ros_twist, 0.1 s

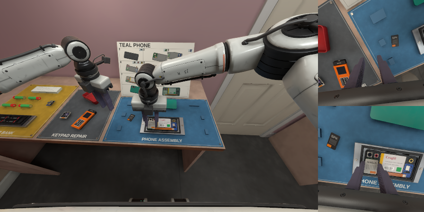R 429 37 34, 0 0 -100, -5 -100 0, 35. L 492 251 89, 0 0 -100, -38 -93 0, 36. Base. Head 0 48. Camera 149 0 472, 67 0 -74, 0 -100 0

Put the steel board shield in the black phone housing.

right_twist: {linear: {x: 0.000, y: 0.000, z: 0.000}, angular: {x: 0.00, y: 0.00, z: 0.00}}
right_gripper: {position: 0.050}
left_twist: {linear: {x: 0.000, y: 0.000, z: 0.000}, angular: {x: 0.00, y: 0.00, z: 0.00}}
left_gripper: {position: 0.036}
cmd_vel: {linear: {x: 0.000, y: 0.000}, angular: {z: 0.00}}
head: {pan: 0.00, tilt: 0.00}
